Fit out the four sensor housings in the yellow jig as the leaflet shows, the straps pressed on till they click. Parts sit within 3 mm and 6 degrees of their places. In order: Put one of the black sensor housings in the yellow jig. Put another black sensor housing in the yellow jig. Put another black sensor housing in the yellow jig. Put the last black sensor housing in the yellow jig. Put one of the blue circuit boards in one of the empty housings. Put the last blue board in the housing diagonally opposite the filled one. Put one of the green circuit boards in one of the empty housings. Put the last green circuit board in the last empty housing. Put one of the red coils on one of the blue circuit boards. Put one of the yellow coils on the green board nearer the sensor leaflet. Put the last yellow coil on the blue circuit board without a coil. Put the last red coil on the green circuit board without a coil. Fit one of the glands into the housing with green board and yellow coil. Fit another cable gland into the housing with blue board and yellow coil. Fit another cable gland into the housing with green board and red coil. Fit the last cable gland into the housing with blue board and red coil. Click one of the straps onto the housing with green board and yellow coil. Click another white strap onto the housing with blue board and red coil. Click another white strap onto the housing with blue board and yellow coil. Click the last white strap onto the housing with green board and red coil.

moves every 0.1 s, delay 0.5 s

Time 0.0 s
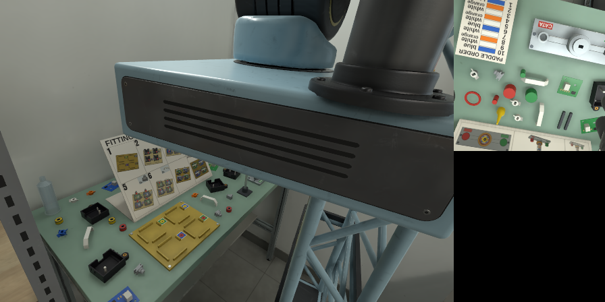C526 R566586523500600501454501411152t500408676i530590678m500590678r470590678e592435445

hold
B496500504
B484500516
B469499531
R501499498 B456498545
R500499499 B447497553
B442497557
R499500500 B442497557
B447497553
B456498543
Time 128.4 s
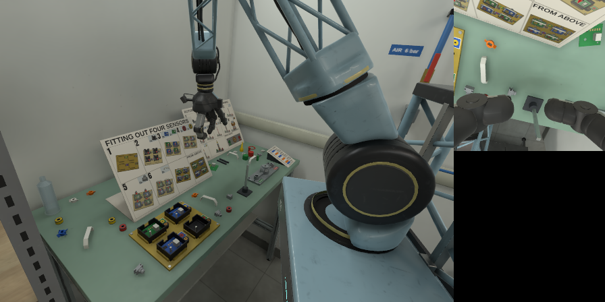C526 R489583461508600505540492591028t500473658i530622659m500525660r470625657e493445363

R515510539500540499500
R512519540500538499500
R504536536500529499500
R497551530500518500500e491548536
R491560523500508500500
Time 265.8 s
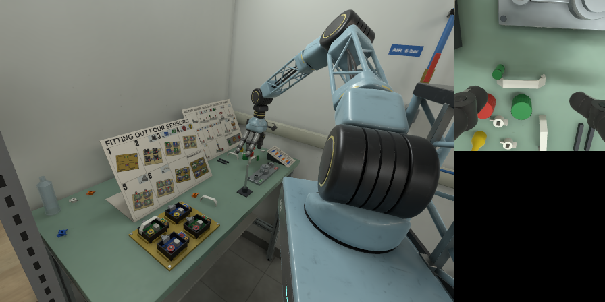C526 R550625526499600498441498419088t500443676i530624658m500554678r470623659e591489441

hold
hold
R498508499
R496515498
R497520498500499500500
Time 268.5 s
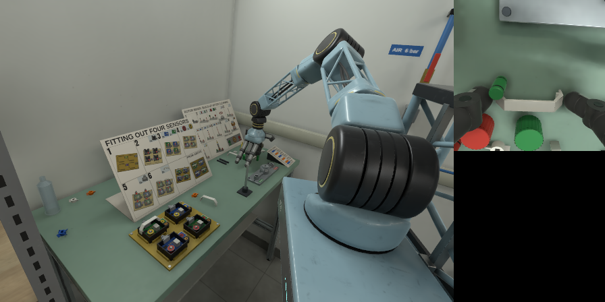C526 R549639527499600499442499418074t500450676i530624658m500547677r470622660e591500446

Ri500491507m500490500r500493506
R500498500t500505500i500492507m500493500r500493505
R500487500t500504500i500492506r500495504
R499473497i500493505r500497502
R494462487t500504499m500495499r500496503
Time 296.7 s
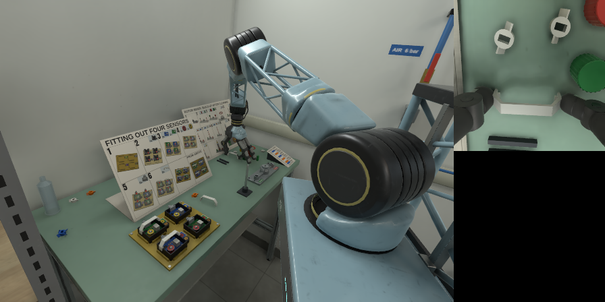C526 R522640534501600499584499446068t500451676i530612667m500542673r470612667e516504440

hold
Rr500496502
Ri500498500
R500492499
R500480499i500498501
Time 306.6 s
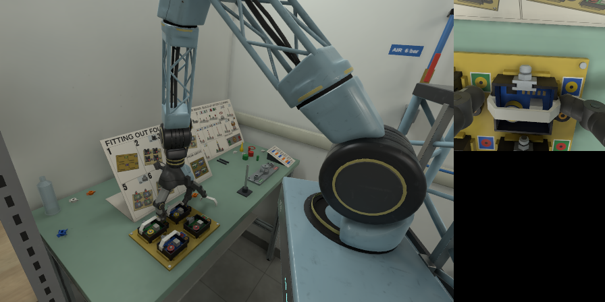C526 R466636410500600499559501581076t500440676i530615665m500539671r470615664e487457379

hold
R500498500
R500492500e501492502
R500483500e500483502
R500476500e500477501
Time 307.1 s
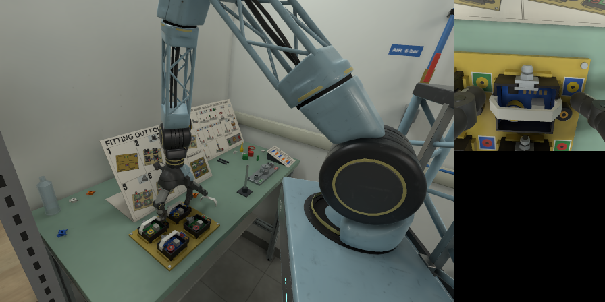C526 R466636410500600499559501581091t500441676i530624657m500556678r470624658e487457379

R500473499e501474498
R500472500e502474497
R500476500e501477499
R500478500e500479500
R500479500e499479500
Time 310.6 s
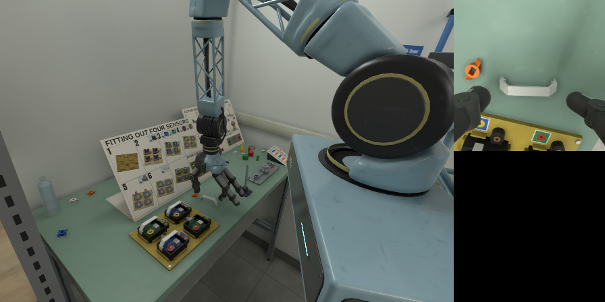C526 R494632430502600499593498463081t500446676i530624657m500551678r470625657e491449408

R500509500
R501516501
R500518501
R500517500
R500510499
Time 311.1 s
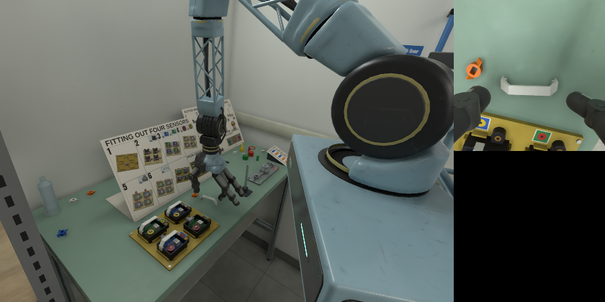C526 R494632430502600499593498463081t500446676i530624657m500551678r470625657e491449408

hold
hold
hold
Rt500502500m500498500
Rt500505500m500495499
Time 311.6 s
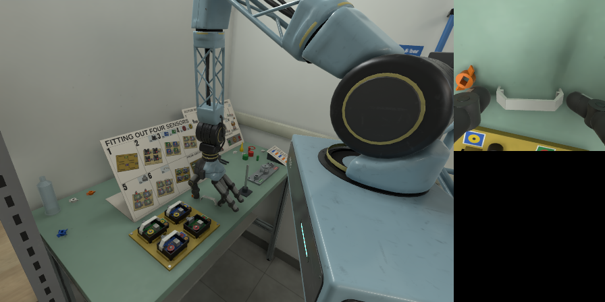C526 R494640430502600499593498463081t500446676i530624657m500551678r470625657e493455414

hold
Rt500505498m500495496
Rt500505495m500494492
R500500500t500503497m500497497
Rt500502501i500499501m500496502r500498501
Rt500505502i500495505m500492503r500495504
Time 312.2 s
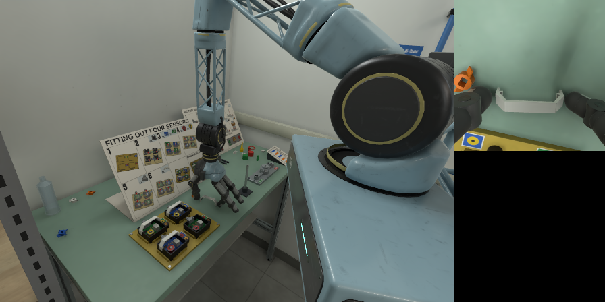C526 R494640431502600499593498463076t500449676i530624657m500548677r470625657e494456416

Rt500507502i500493506m500488501r500493506
Rt500508500i500493506r500492506
Rt500509499i500492506m500489497r500492506
Ri500492506r500492506
Ri500492506r500492505
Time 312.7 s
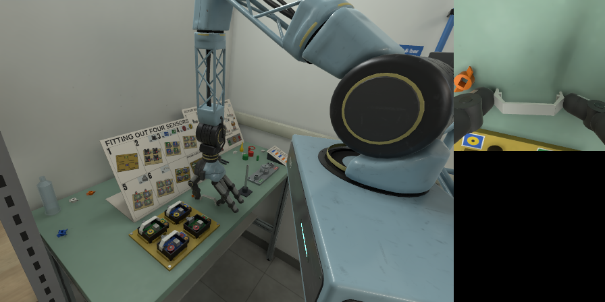C526 R494640431502600499593498463070t500451674i530624657m500545675r470623658e494456416

Ri500492505r500492505
Rt500508499i500492505r500492505
Ri500494504r500492505
R500497499i500493504r500492504
R500485497501498500500i500496502r500494503
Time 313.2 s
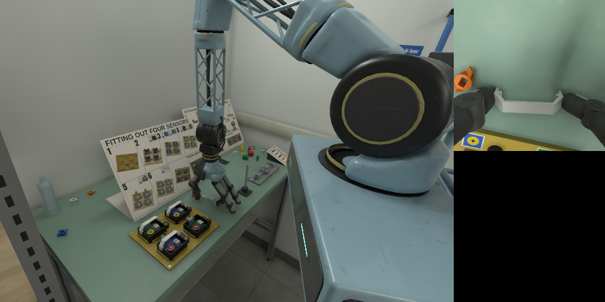C526 R494640431502600499593498463068t500452675i530613667m500544675r470612667e494456416

R499473493502493500500i500498501r500495502
R496469481504481499500i500498501r500496502
R494475469506468499500
R493486462507461499500e517483500
R494495461507460500500e514495508
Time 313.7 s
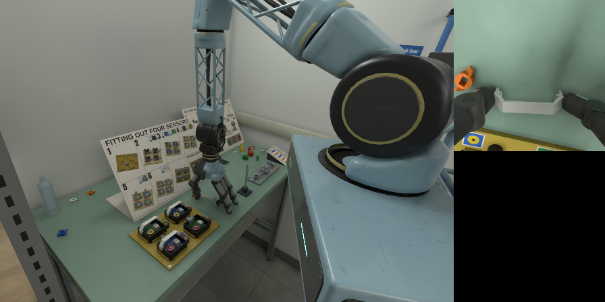C526 R494639430502600499593498463068t500452675i530602674m500544675r470599674e494456415

R492499461507460502500e509503511
R492500461506460504500e505507511
R493500462505461505500e502509510
R494501464505463505500e499512509
R496506472504472504500e496517511
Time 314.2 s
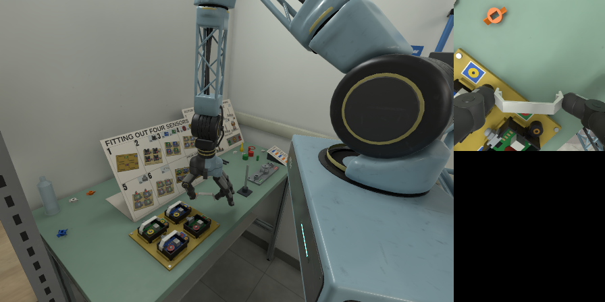C526 R491627417501600509599498511068t500452675i530599675m500544675r470595676e498443409

R497511481502481503500e495520512
R499509491500491502500e498514510
Re501506505
hold
hold
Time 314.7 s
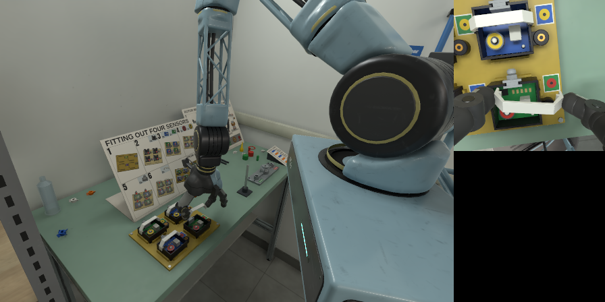C526 R486627398486598516568498573068t500452675i530599675m500544675r470595676e499446413

R500503501499500501500
R500505501499501502500
R501505501499501502500
R501504500
R502502498
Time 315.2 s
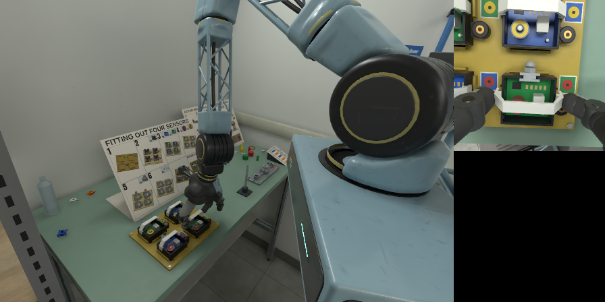C526 R486630394482597515559498581068t500452675i530599675m500544675r470595676e498452416

R503501498
R502501499499500498500
R500502500497500496500
R498503501495500492500
R497502502492500488500
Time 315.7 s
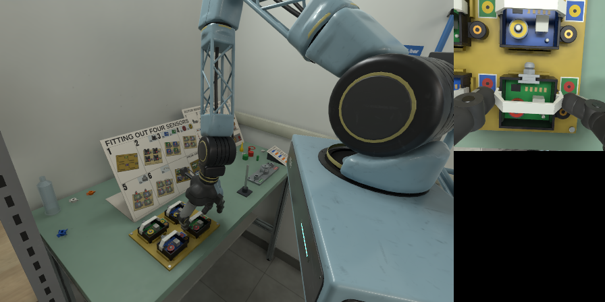C526 R486632395480597514560501580068t500452675i530599675m500544675r470595676e500455420

R496501502491500488500
R496501502493500489500
hold
R498499500499500497500
hold
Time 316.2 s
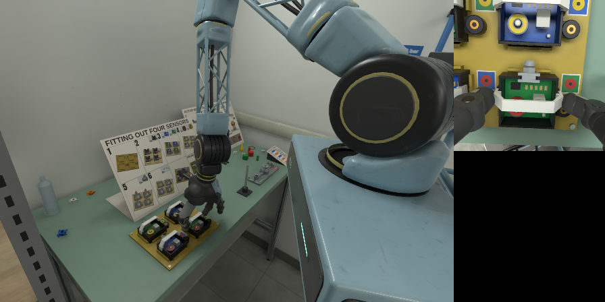C526 R486633395487599509560500580068t500452675i530599675m500543674r470595676e498453417

R500500501
hold
hold
R500503500
R500505500
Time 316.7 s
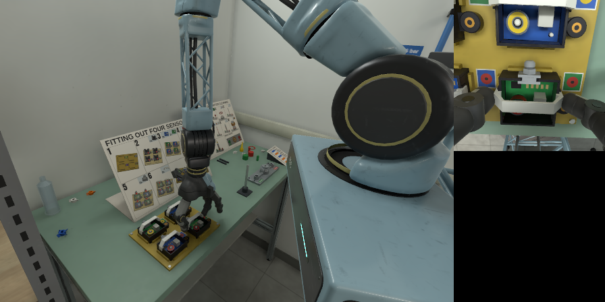C526 R485633395499600500560500580068t500452675i530599675m500544675r470595676e488449405

R500505500
hold
hold
hold
R500505500t500517497i500502498m500477496r500505497
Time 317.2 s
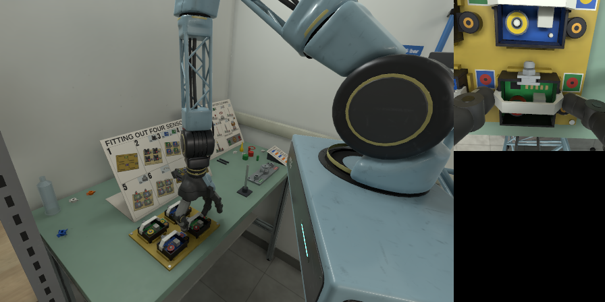C526 R485634395500600500560500580068t500452675i530599675m500544674r470595676e487449404

R500508500t500530493i500503498m500460489r500506497
R500510500t500537489i500500499m500450481r500503498
R500510500t500537489i500497501m500450481r500499501
Ri500495502m500450479r500497502
R500508501r500497502
Rr500497501
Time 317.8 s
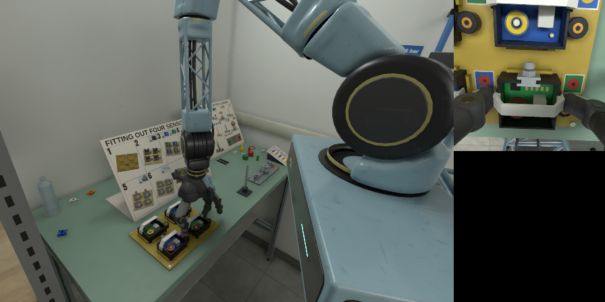C526 R485635395500600500560500580067t500453675i530599674m500543674r470597675e487450405

hold
R500506500500500500500
R500504500
R500501501
R500498501
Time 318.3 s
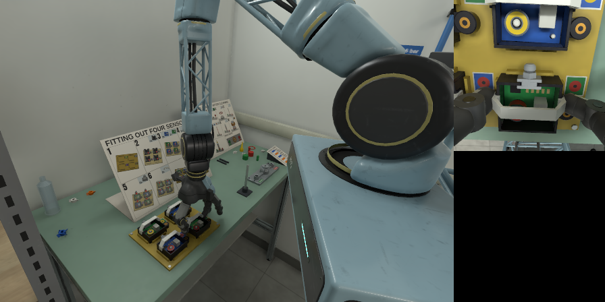C526 R485636395500600500560500580065t500454674i530596675m500543673r470596676e486452406

R500496500i500499501
R500496500
R500497500
hold
hold
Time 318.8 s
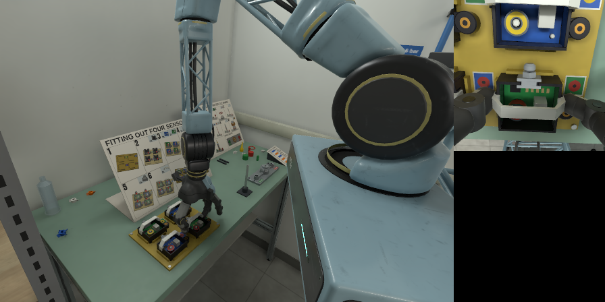C526 R485636395499600500560500580065t500454674i530596675m500542673r470595676e487452406

R500502500t500534490i500499500m500453482r500499500
R500505500t500529493i500498501m500460487r500498501
Rt500523495i500497501m500467491r500498501
Rt500517497m500475494
Rt500514498i500499500m500479496
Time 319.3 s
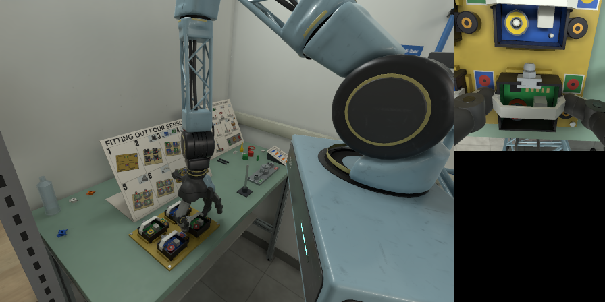C526 R485635395500600500560500580065t500454674i530595676m500543673r470595676e487450405

Rt500513498i500501499m500482496r500501500
Rt500509499m500487498
Rt500503500i500501500m500495500r500500499
Rt500500501i500499501m500500501r500499500
Rm500500501
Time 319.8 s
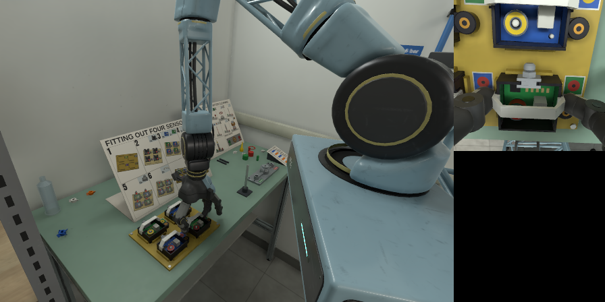C526 R485636395500600500560500580067t500453675i530592677m500543674r470593677e487452406

Rt500499500m500500502
Rt500484500i500530481m500498500r500531481
Rt500487501m500493499r500530482
Rt500493501i500518490m500496502r500516490
Rt500501500i500498502m500489498r500496503
Ri500496503m500495500r500496503
Rt500501499i500504497m500506501r500504497
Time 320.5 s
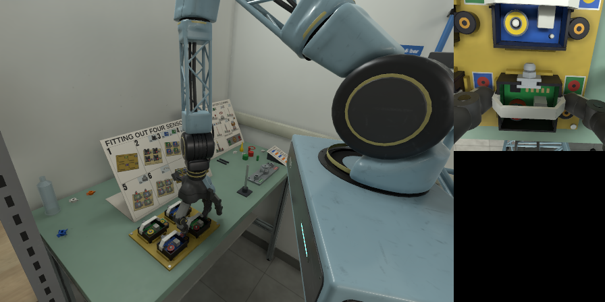C526 R485636395500600500560500580071t500451676i530592677m500545675r470593677e487452406

Ri500513489m500514503r500510492
Rm500515502
Rt500499500m500510501
Ri500505496m500504500r500502498
Ri500505496
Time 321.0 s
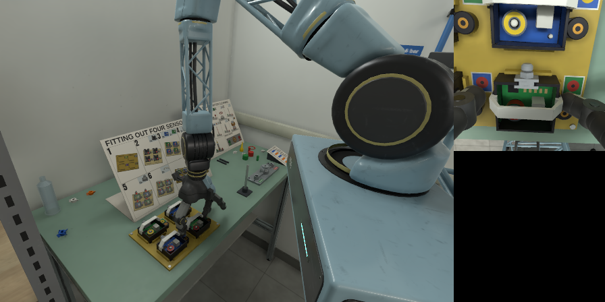C526 R485636395500600500560500580077t500441676i530612667m500542675r470614665e487452406

Ri500504496
hold
Ri500502498
Ri500504496
hold
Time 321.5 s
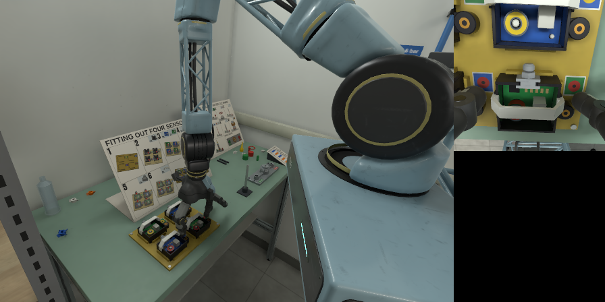C526 R485636395499600500560500580092t500441676i530621660m500557678r470624658e487452406

R500497500t500498500m500502500
R500485500t500494500m500505500
R498471500t500491500m500509500
R488461502t500489500m500511500
R478458504t500490500m500509500
R468459505
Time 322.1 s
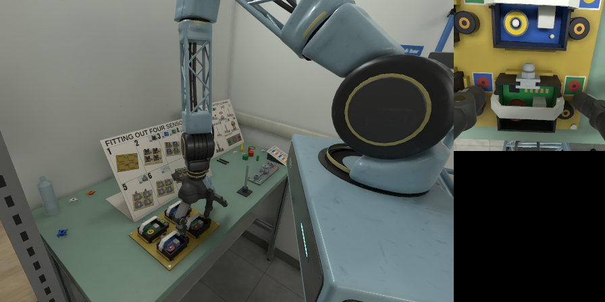C526 R485636395500600500560500580093t500441676i530622659m500557678r470624657e487452406

R463461506
R460461507
R460462507
R466473506
R475486505
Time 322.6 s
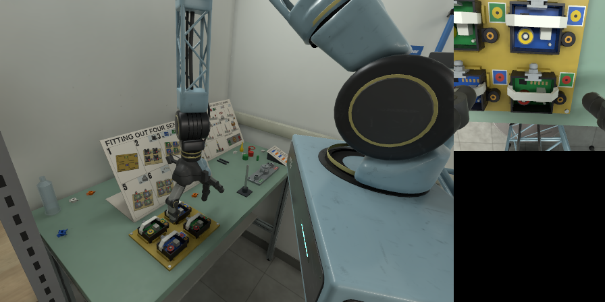C526 R479619397499600500560501580117t500429676i530622659m500569678r470624657e489437393

R487496503
hold
hold
hold
hold
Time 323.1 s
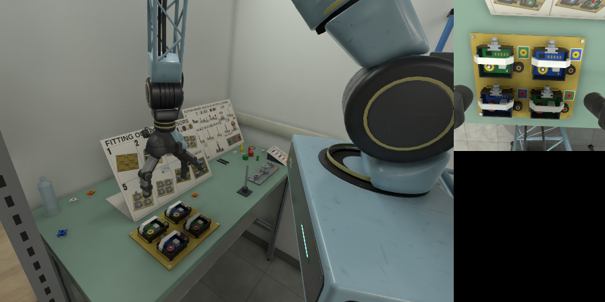C526 R460601400499600500560501580120t500427676i530622659m500570678r470624657e486424367

R500501501
hold
hold
hold
hold
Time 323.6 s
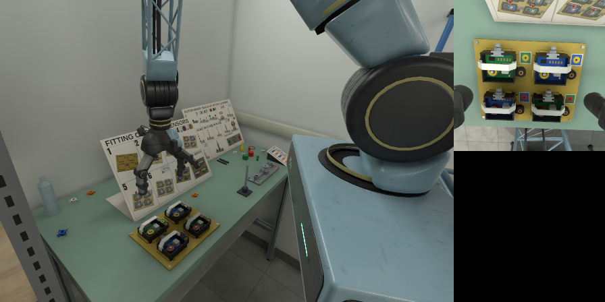C526 R458601401499600500560500580120t500427676i530622659m500570678r470624657e485425365

hold
hold
hold
hold
hold
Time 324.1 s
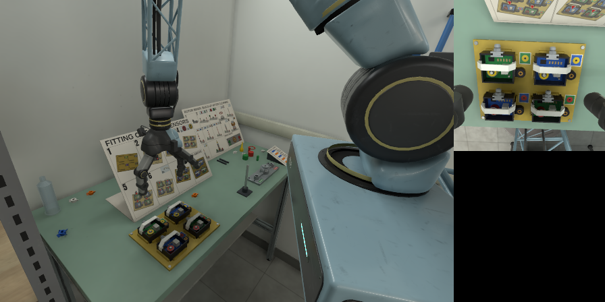C526 R458601401499600500560500580120t500427676i530622659m500570678r470624657e485425365

hold
hold
hold
hold
hold
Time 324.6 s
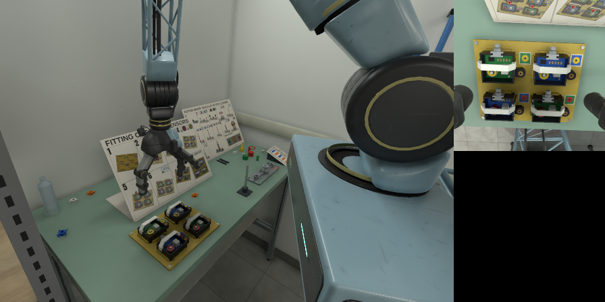C526 R458601401499600500560500580120t500427676i530622659m500570678r470624657e485425365

done
